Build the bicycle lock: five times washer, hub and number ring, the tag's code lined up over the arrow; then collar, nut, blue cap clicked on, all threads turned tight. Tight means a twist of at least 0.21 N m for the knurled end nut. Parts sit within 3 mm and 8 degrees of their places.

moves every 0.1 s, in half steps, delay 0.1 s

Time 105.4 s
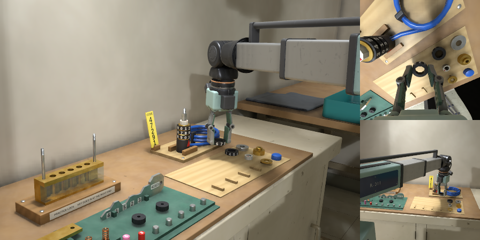C516 R527587525500600500591500542037e537526503

R424410520500426500500
R420414521500434500500
R421422523500450500500
R430448520500470500500
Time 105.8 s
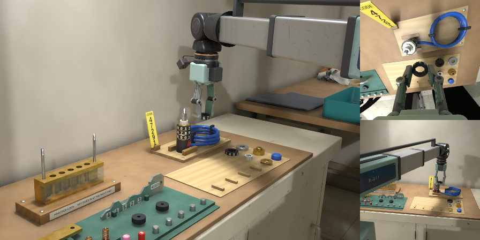C516 R516572528500600500568500573037e527516506

R446474516
R467498510500496500500
R485510506
R496514501
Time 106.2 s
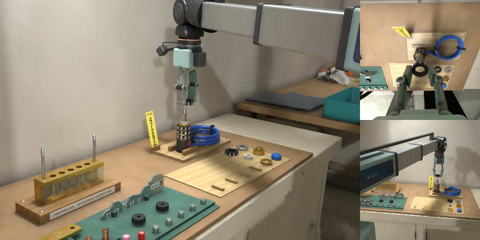C516 R505566531500600500558500582037e518510510

R500512500
hold
hold
hold
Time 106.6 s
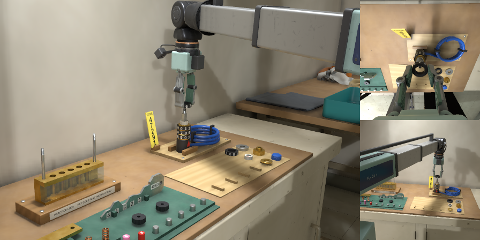C516 R505568531500600500558500582037e517512510

R500510500499500498500
R500520500
R500534500499500496500
R500544500
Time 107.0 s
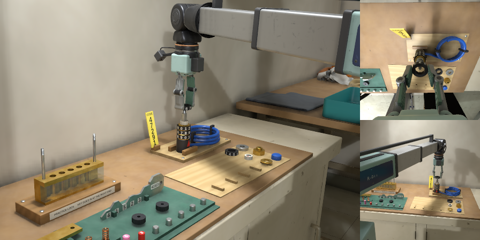C516 R505571531501600500558500582037e517514510

R500542500
R500534500
R500522500
R500514500
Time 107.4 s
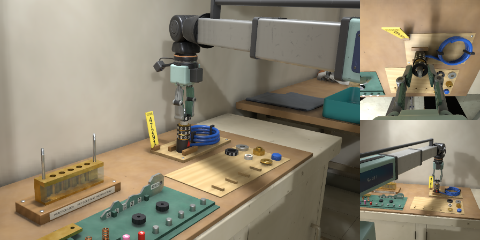C516 R505577531502600499558499582037e516520510

R500508500
hold
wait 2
R500506500501500502500
R500510500501500504500
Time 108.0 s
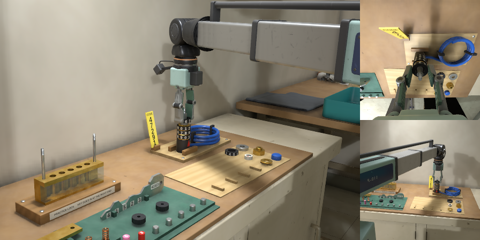C516 R505579531502600500558499582037e516521510

R500512500
R500510500
hold
hold
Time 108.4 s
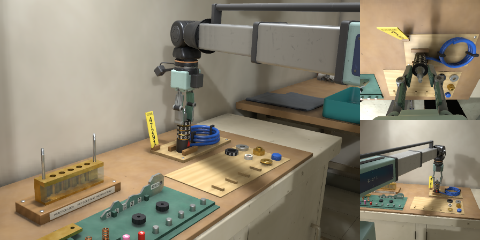C516 R505580531500600500558500582037e517523510

hold
R500502500500500500510
R500502500500500500508
hold
hold
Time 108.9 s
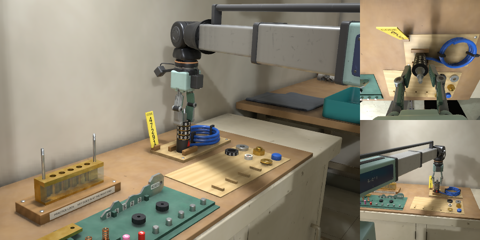C516 R505581531500600500558500582047e517523510

R505496496
R515488490
R536484478
R567488462
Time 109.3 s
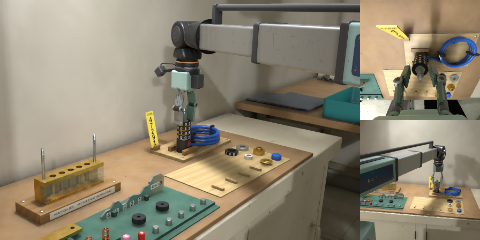C516 R506580530500600500558500582045e519522508

R593500457500502500500
R610514458500506500500
R618528466500508500500
R621538474500508500500
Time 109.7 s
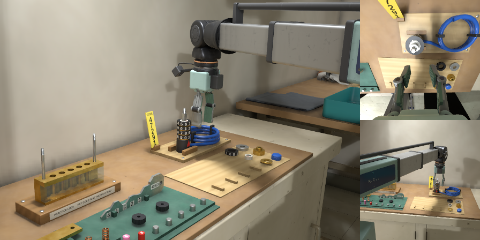C516 R523580523500600500560500580045e536523500

R620542478500508500500
R621544480500508500500
R617546482
R613548483499504498500
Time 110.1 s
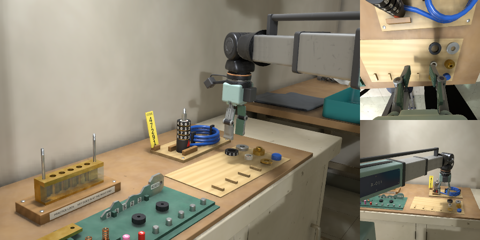C516 R541586520500600500563500578045e551528496

R595546486
R569540489
R540530493
R518516497
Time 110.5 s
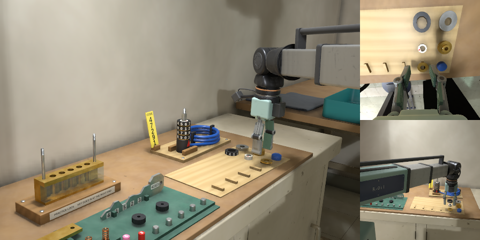C516 R560595517500600500564500577045e567536493

hold
hold
hold
R500510500
R500518500
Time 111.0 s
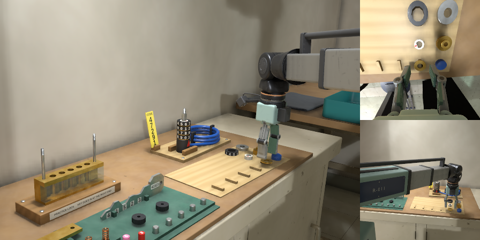C516 R561597517500600500564500577045e568537493

R500522500
R500520500
R500512500
hold
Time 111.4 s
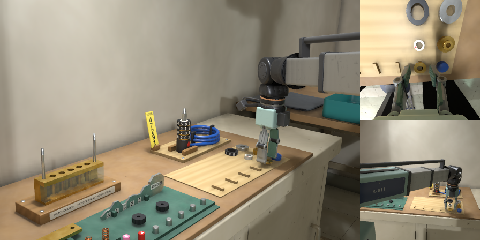C516 R561600516500600500564500577045e568540493

hold
hold
R500500500500500500478
hold
hold
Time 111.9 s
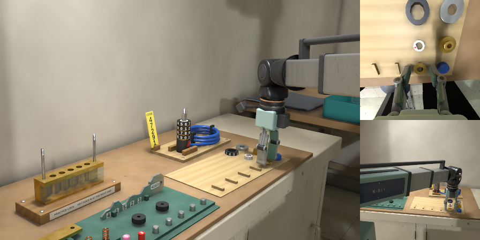C516 R561601517500600500564500577044e568540493

hold
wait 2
R500494500
R500480500
R489462504
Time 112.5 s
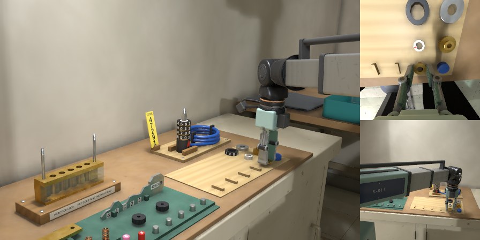C516 R561600517500600500564500577031e568539493

R465444509
R438436517
R416434521
R405436525500498500500
